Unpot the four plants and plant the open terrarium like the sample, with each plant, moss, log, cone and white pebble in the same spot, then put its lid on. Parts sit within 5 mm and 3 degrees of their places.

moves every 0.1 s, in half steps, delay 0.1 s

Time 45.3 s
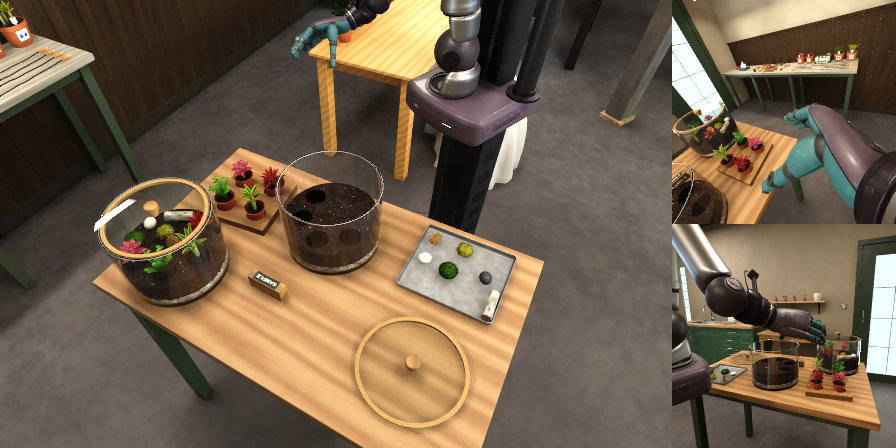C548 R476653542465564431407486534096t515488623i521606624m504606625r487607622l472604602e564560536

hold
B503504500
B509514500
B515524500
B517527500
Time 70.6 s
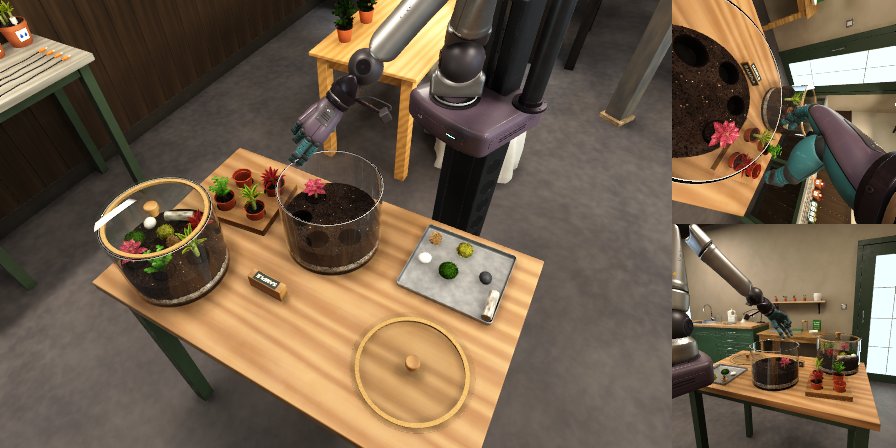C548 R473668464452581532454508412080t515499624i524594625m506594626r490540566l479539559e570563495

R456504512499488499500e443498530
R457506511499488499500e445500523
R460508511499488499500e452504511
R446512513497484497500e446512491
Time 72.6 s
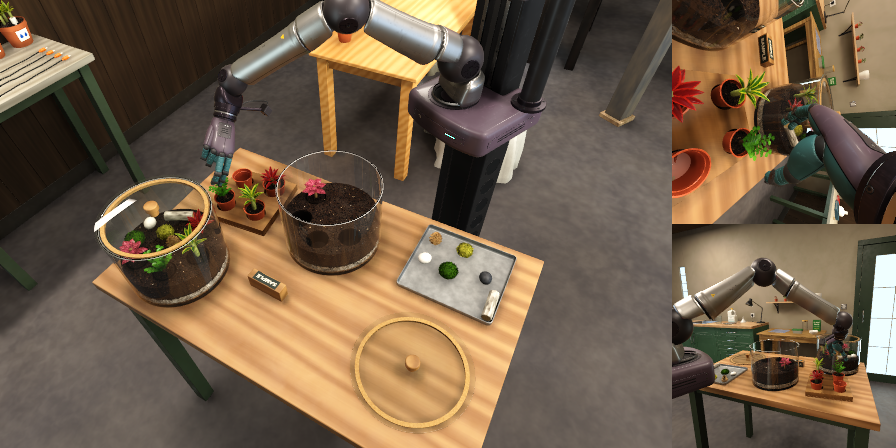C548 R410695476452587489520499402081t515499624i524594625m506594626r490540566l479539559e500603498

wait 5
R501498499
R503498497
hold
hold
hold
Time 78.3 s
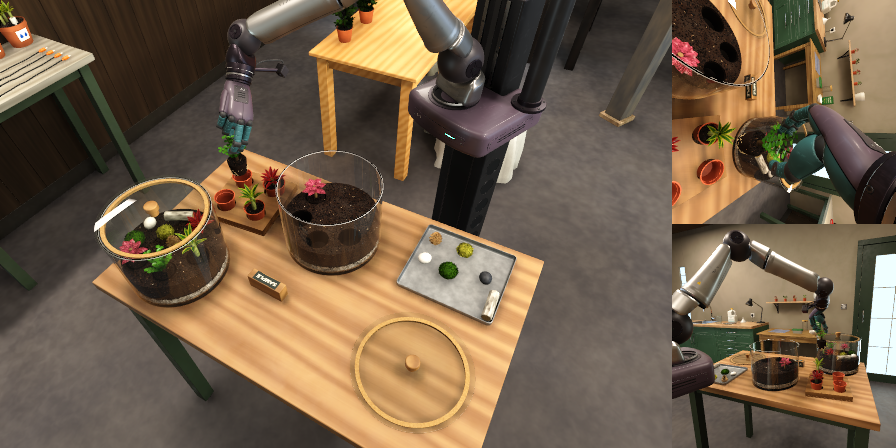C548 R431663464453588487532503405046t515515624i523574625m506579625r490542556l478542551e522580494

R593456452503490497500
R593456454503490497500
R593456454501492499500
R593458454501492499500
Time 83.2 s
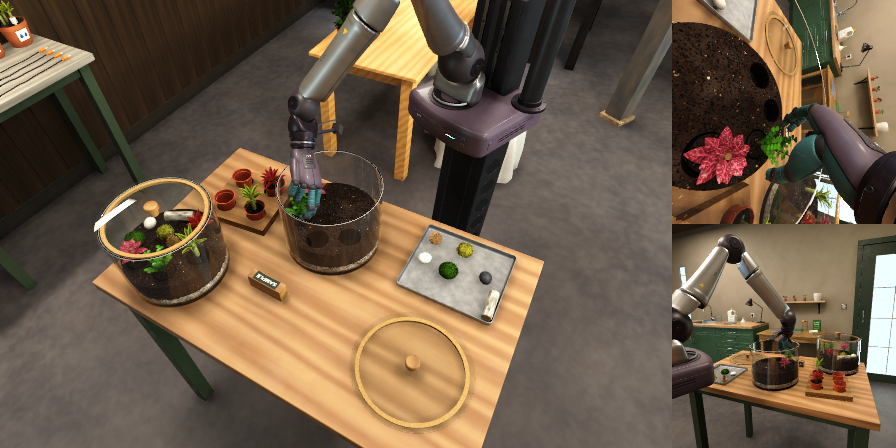C548 R467697445458589483545505411073t515503625i523590626m506590626r490540566l479539559e528580485

R500500503
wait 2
R500476503
R501452504
R501424504
R503406503
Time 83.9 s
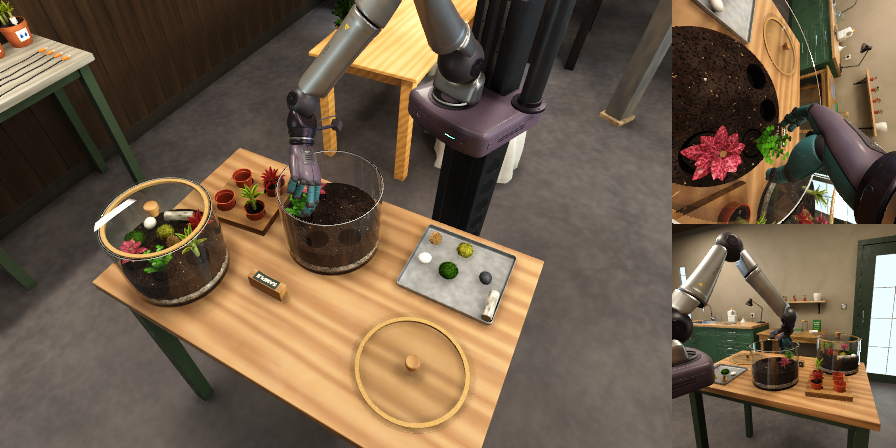C548 R467693445458589483545504411073t515503625i523590626m506590626r490540566l479539559e530579486

R500394503501498501500
R496388507501496501500t500497500i500504500m500504500
R486392528500492503500
R474402551500488503500
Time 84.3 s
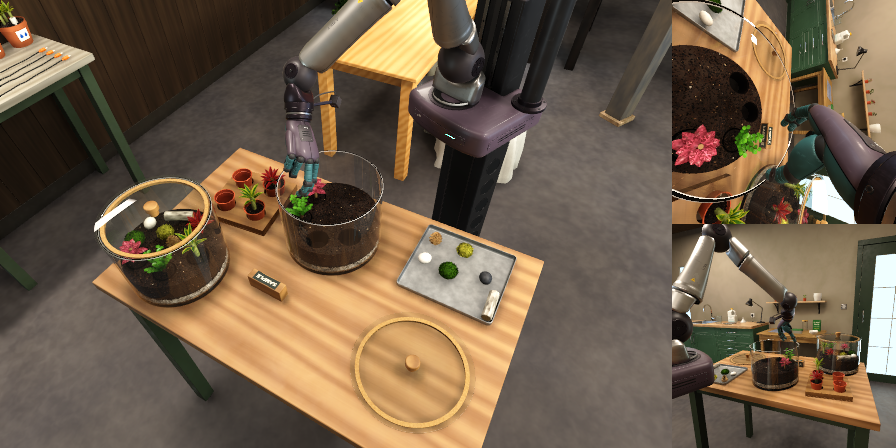C548 R467675446458589483546505412076t515501625i524593626m506592626r490540566l479539559e539572490

R458434580500486503500
R448470598500484503500
R441506611500486503500
R439524612500486503500
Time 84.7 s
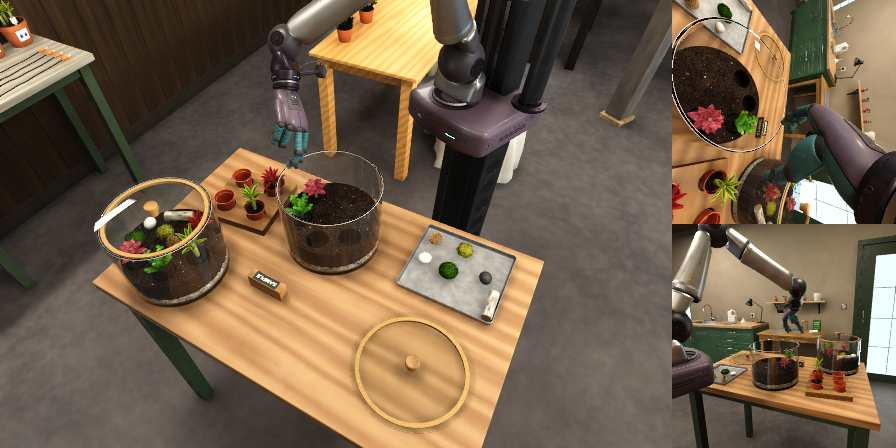C548 R460665458458588480554506416079t514500625i524594626m506594626r490540566l479539559e540570495

R441532611499488504500e425532523
R443540608499488504500e422536526
R448558601499488504500e419544526
R454576587500488503500
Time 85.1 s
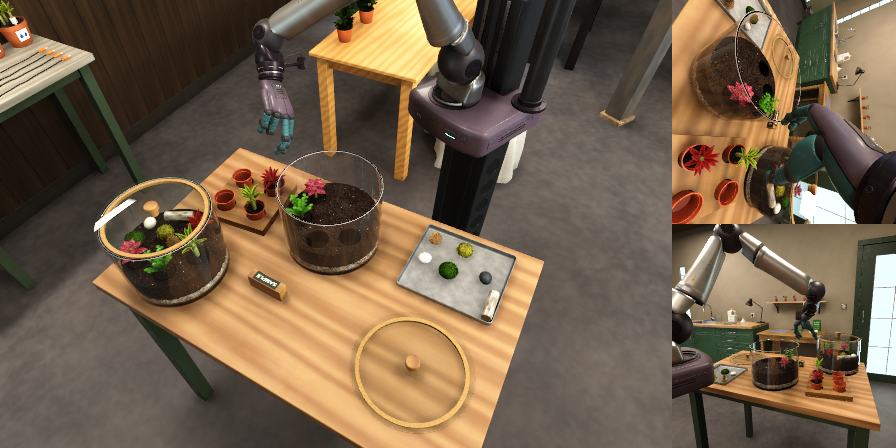C548 R451670475458587476559507419079t514500625i524594626m506594626r490540566l479539559e528575499

R467596563500486503500
R480606542501488504500
R491606523500492503500
R498596510500496503500
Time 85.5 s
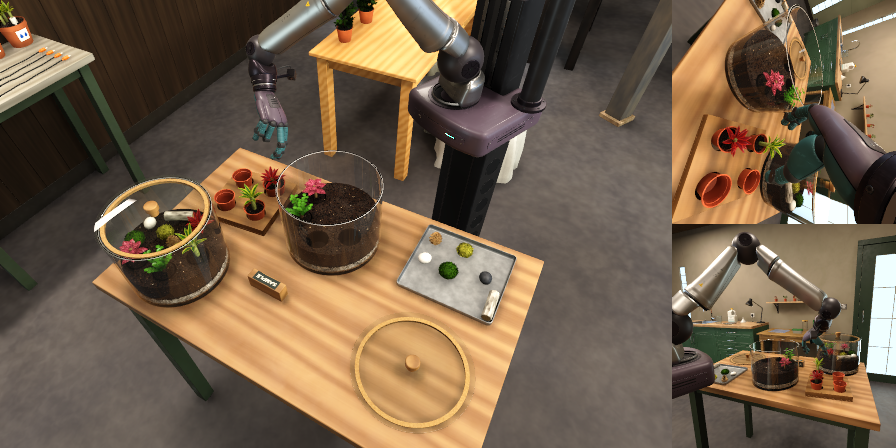C548 R444687487458587473565508425079t514500625i524594626m506594626r490540566l479539559e514585502

R503578503
R503558500
R503534500
hold
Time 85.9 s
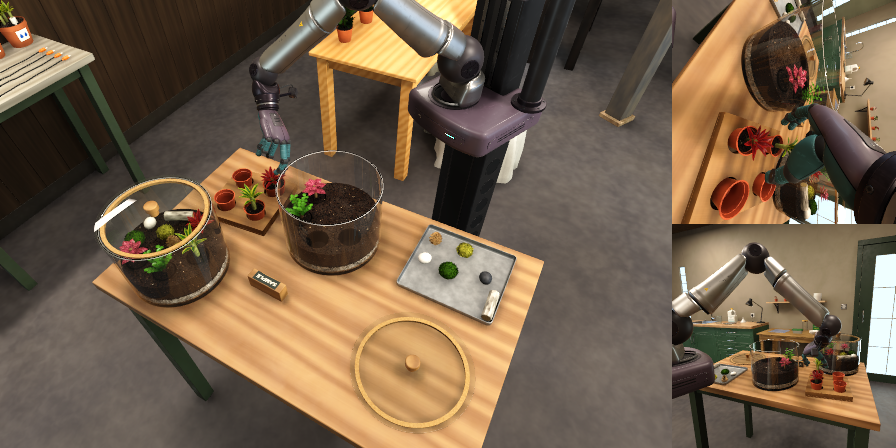C548 R443700488458586472566508426079t514500625i524594626m506594626r490540566l479539559e507592502

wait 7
R503498500
hold
hold
R503516500
R503534500
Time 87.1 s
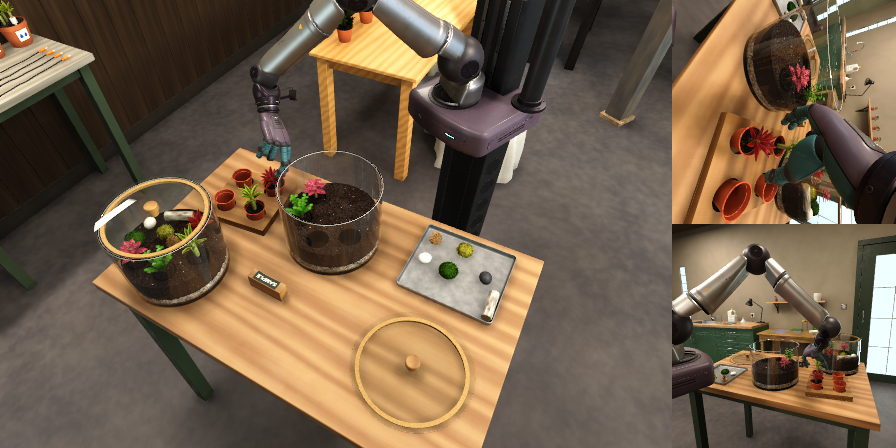C548 R443701488458586472566508425079t514500625i524594626m506594626r490540566l479539559e506593502

R503552500
R503554500501498501500
R503546500
R503534500
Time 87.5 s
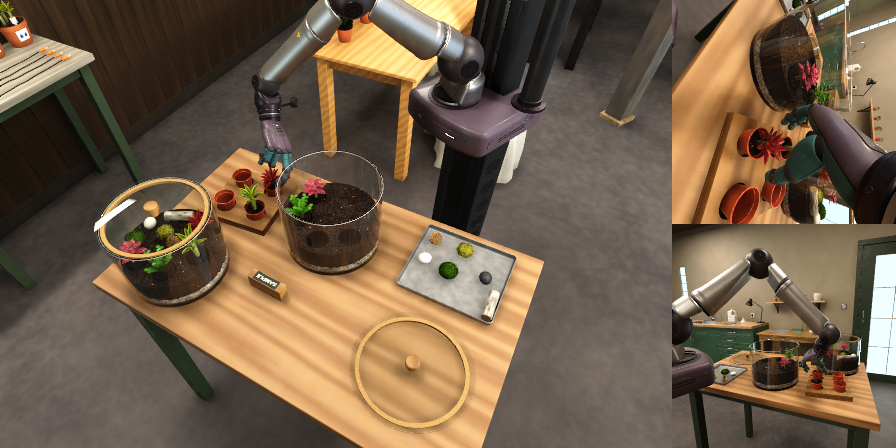C548 R444707488458586472566508426079t514500625i524594626m506594626r490540566l479539559e503597501

R503520500500500500500
hold
R501502501
Rt501503500i500495500m500495500
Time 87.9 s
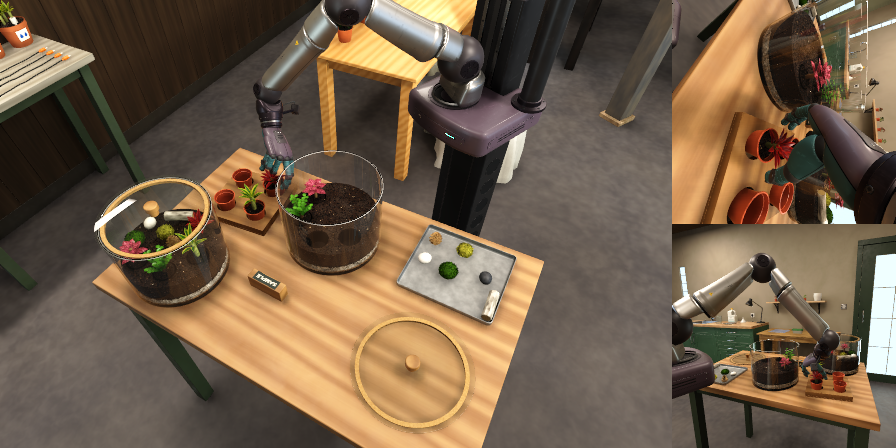C548 R444713487458586472567509426079t514500625i524594626m506594626r490540566l479539559e501600501

Rt501510500i500489500m500489500
Ri500489500m500489500
Rt500509500i500489500m500488500
Rt499498500i500499500m500499499
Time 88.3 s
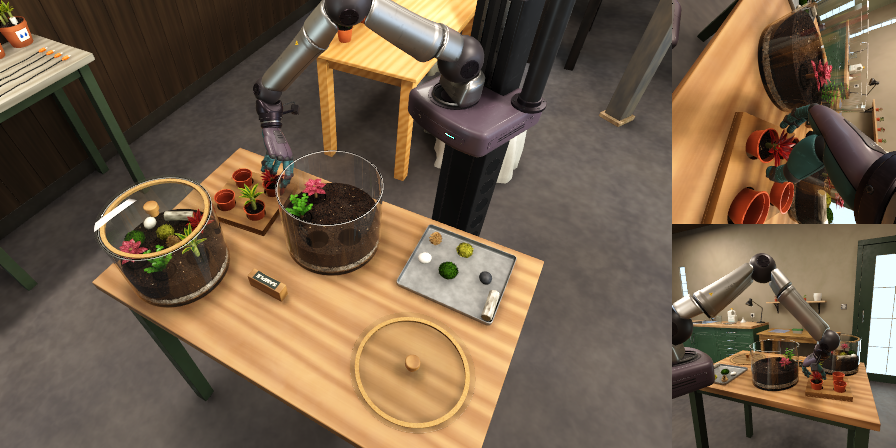C548 R444713488458586472567509426063t516507625i524585626m506585626r490540566l479539559e501600501

Rt500503500i500499500m500497499r500500499
Rt500509499i500496499m500496498r500500497l500500497
Rt500501500i500495500m500495500r500500501l500499500
Rt500504500i500495500m500496501r500500501l500500501
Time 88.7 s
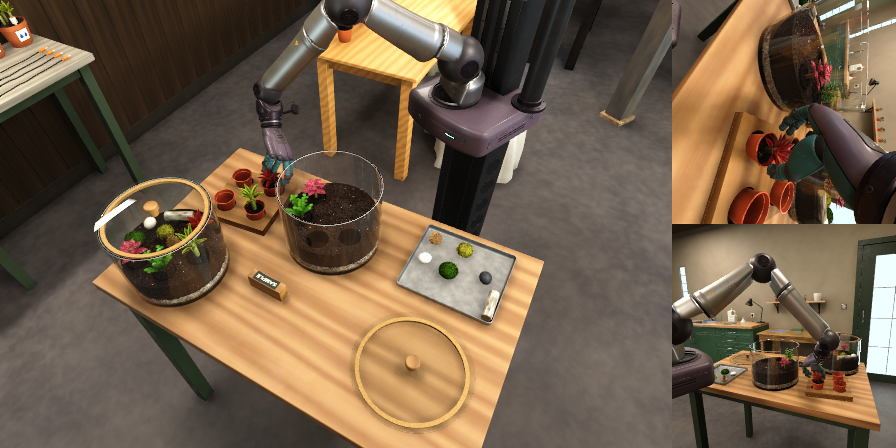C548 R444713488458586472567509426054t515511625i523580625m506580625r490540565l479539559e501600501

Rt499500500i500501500m500501501l500500502
Rt500506500i500499500m500499500l500501500
Rt500504500i500499500m500498500l500500501
Rl500499500
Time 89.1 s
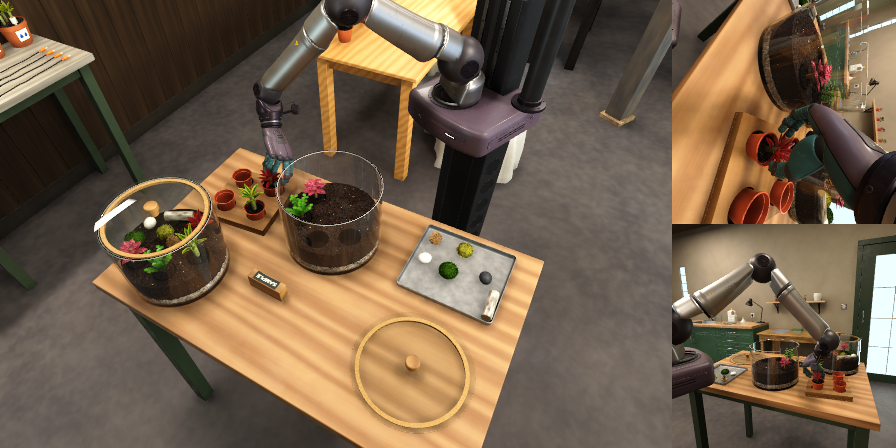C548 R444713488458586472567509426048t515515625i524577625m506578625r490540566l479539559e501600501

Rt500507499i500495500m500495499r500500498l500500498
Rt500503500i500499500m500499500r499500500l500500499
Rt500507499i500497500m500497499r500500499l500501499
Rt500507498i500497499m500496499r500500497l501500497
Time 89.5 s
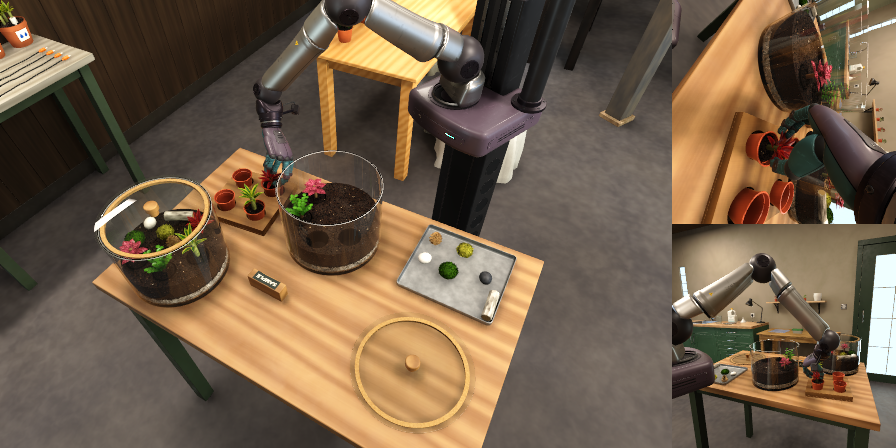C548 R444713488458586472567509426038t515520624i523573625m506573625r490540565l478539558e501600501

Rt500506499
Rt500503500r500500497l501500498
Rt500502500i500498500r500500497l500501498
R503496500
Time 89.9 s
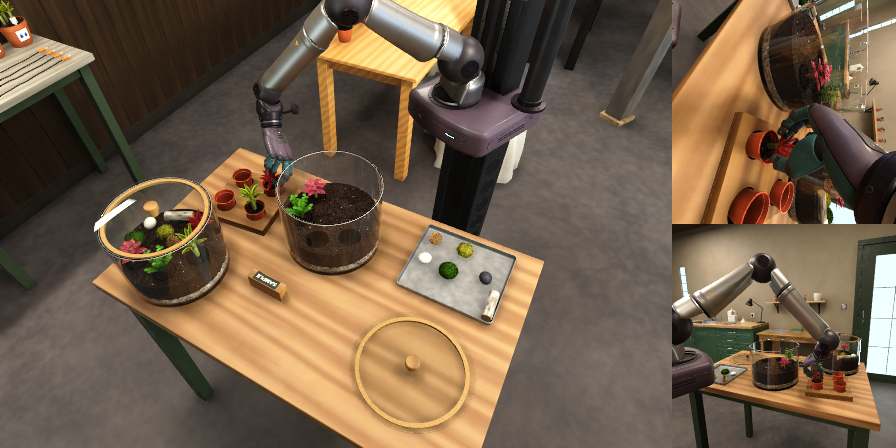C548 R444713488458586472567509426031t515525624i524571625m506571624r490540562l479539556e501600501

R503484500t500501500r500501498
R501466501m500498500
R501444501t500501500r500501500
R501430501
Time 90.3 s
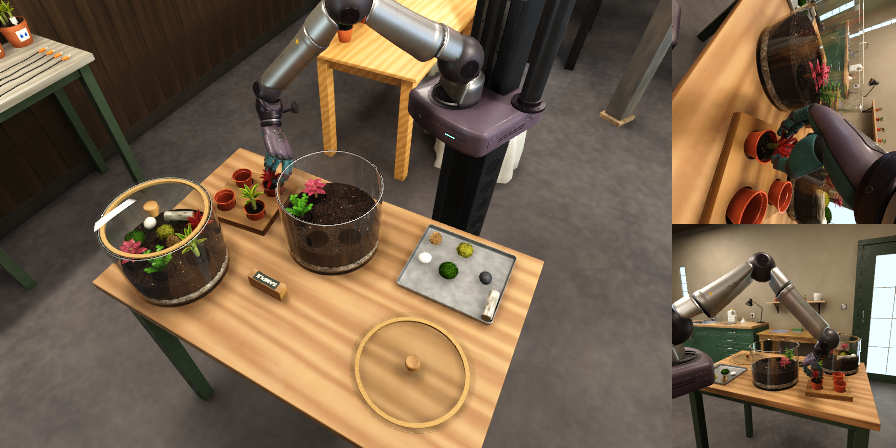C548 R444711488458586472567509426030t515525624i524570625m506570624r490541559l479540554e502599501

R501428501t500502499i500499500
R501438501t500503500
R503460500
Rt500503500i500499500m500498500
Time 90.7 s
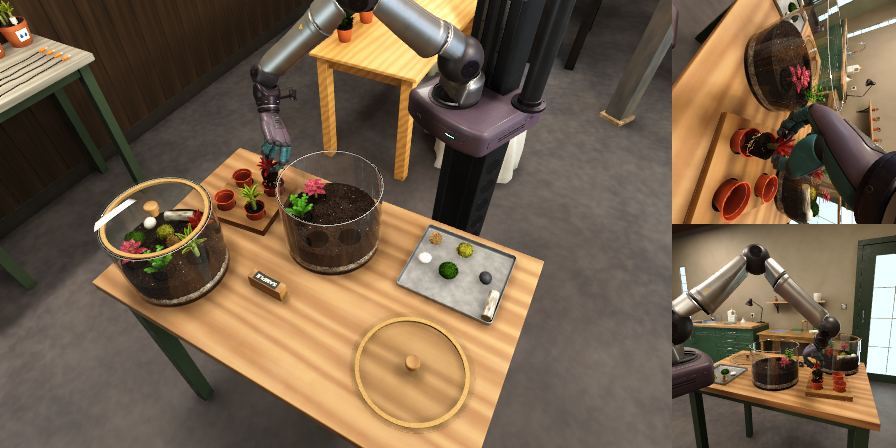C548 R444700488458586472567509426030t515525624i524569625m506570625r490541560l479540554e507592501

Rt500504499i500498500m500497500
Rt500505499m500496499r499501499l500500499
Rt500506499i499498500r499501498l500501498
R501494501i499498500m500495499r500501498
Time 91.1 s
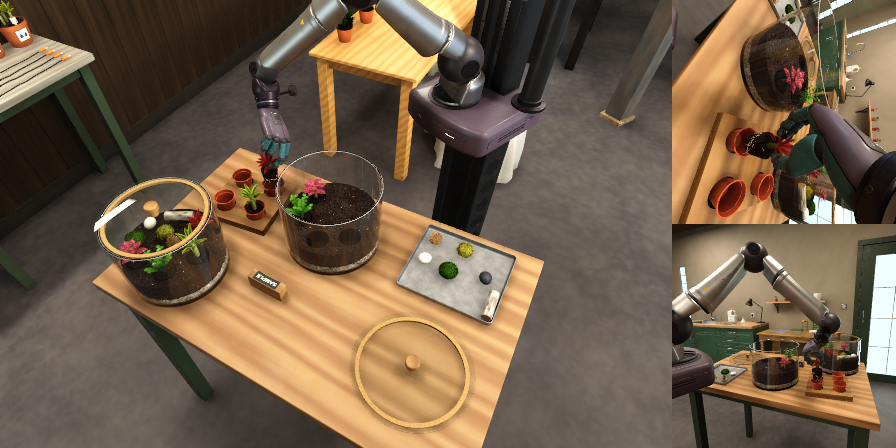C548 R444698488458586472567509426028t516526624i524568625m506570625r490541560l479540554e508591501

R501476501r500501498l500501498
R501450501500496500500t500507498i500496499m500493498r500501498
R504422499499488499500t500508498
R507402496500478497500t499505499i500498500m500494498
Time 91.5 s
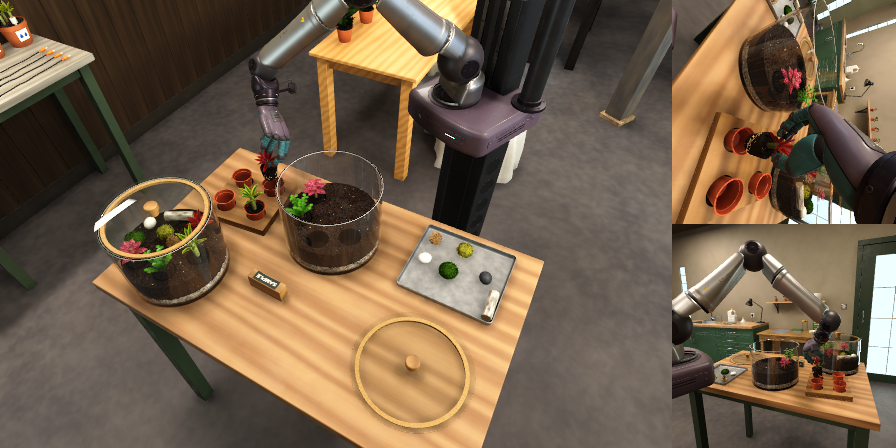C548 R444695488458586472567509426027t516527624i523567625m506570626r490543557l478542552e509590501

R513390487500472497500
R520388480500468497500r500499501l501500501
R530394471497464497500
R539402459497462497500t500507499e533470502
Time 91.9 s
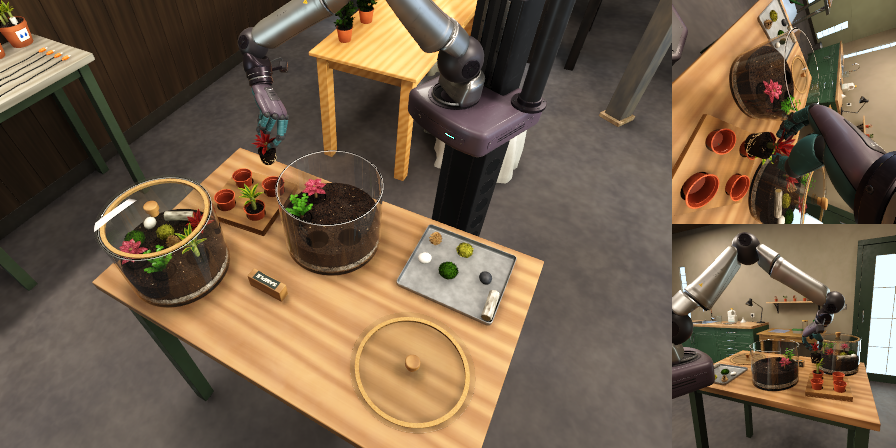C548 R445677486463587466577508437026t515526624i524566625m506569625r490543557l478542551e515584501

R550416448499462496500m500493498r500501499
R560428439500462497500t500508498i500499499l500500499
R567444429500464497500t500509498i500498499m500492497
R573458423497464497500
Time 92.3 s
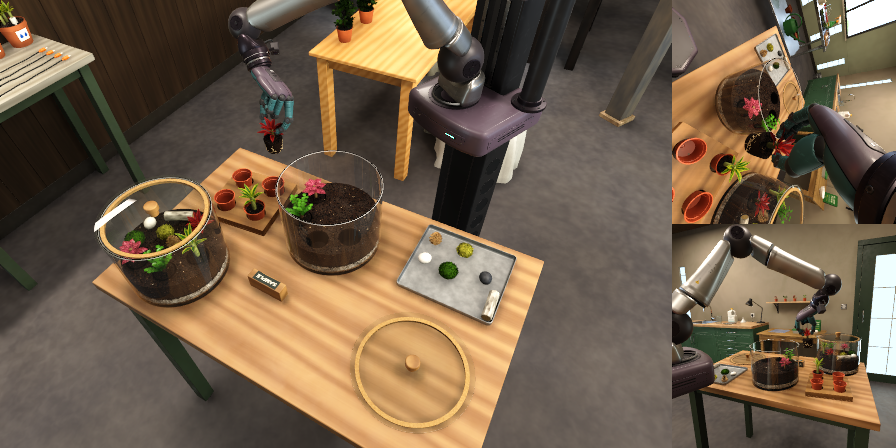C548 R453662477473587459589506455026t515527624i524566625m506569626r490543557l479542552e521579501

R576474420499468496500
R577486419499470496500
R579494418500472497500
R579498418499472499500t499507499
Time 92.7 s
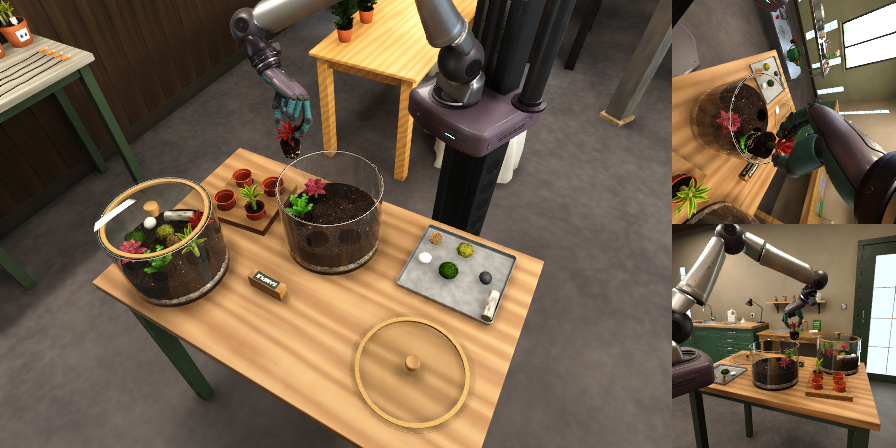C548 R464657465482587454596504472025t515527624i524565624m506569625r490543556l478542551e528575497

R579504420499470499500t499505499i500500501m501493498
R577510419497470497500r500500501l500500501
R576522420499468496500
R573534423499466496500m500494498
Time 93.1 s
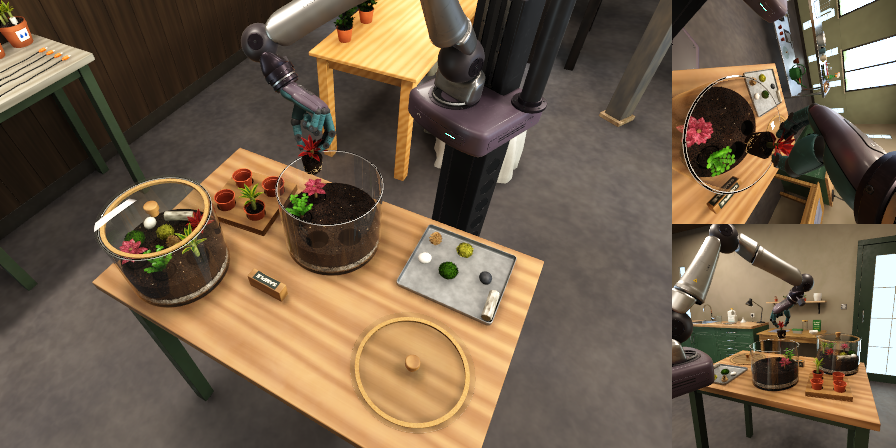C548 R480657449493587451599503490026t515527624i524565625m506569625r490543557l478542551e533574493

R567552432499464496500
R560566439497464497500
R549584450497464497500
R537594461497464497500
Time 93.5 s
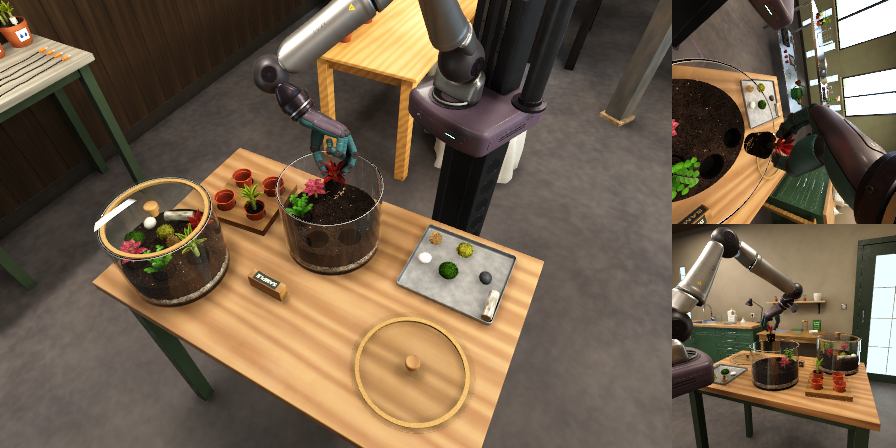C548 R492665436505587451599501511026t515526624i524565625m506569626r490543557l478542552e532577486

R524602473500466497500
R514600483499470499500
R507586493499478499500
R504564499499484499500
